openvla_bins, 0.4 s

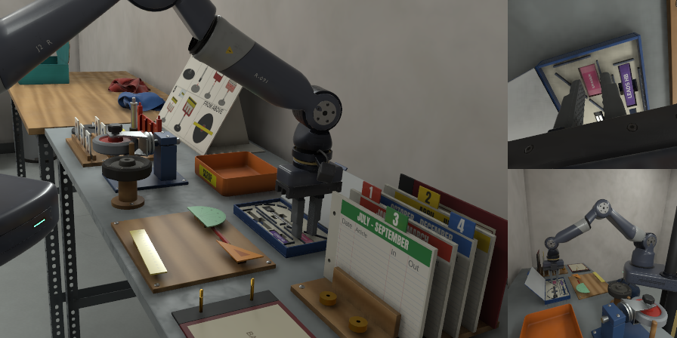R 92 109 984, -6 95 31, -88 9 -46, 21. Base. Camera 426, 5 -95 -31

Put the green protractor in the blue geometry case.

97 108 134 128 127 128 142 128 128 128
